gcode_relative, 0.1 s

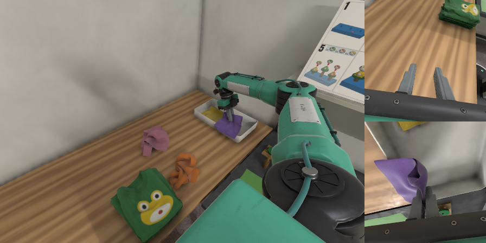R 465 -743 855, -40 -1 -92, -7 -100 4, 4. L 514 345 942, 14 -81 -57, -98 -18 1, 32. Base. Head -43 40. Camera 116 -58 1441, 56 -52 -64, -68 -73 0

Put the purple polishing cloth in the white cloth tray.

T1 G91 G1 X1.0 Y-6.4 Z-4.0 A0.0 B0.0 C0.0 S0.0
